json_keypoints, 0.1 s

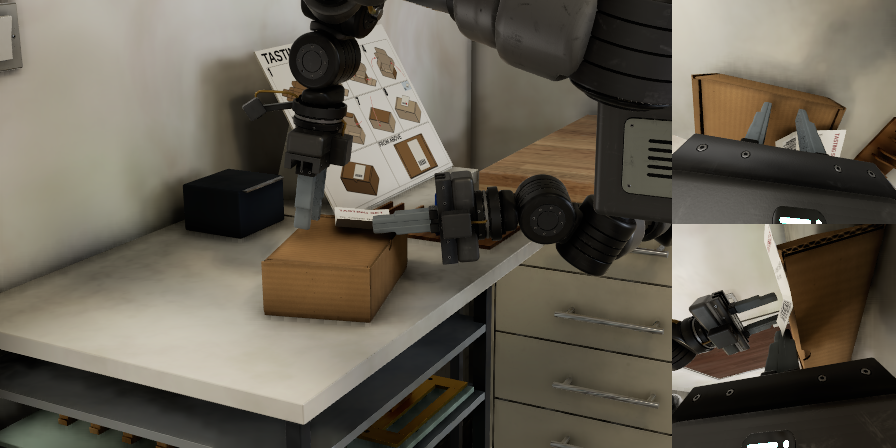R 483 -19 998, 87 48 -9, -9 -3 -100, 0. L 577 12 1006, 14 4 -99, 29 -96 0, 35. Camera -226 1183 1403, 52 -81 -28, -84 -54 -3
{"right": {"points": [378.1, -77.4, 1008.2, 483.5, -19.2, 1007.6, 481.8, -19.8, 987.7]}, "left": {"points": [560.6, 7.3, 1124.7, 585.1, -13.9, 1005.9, 568.9, 38.9, 1006.0]}}

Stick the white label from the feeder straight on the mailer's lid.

{"right": {"points": [378.0, -78.1, 1008.7, 483.4, -19.9, 1008.1, 481.7, -20.4, 988.2]}, "left": {"points": [561.0, 6.2, 1125.1, 585.5, -15.1, 1006.4, 569.4, 37.7, 1006.4]}}
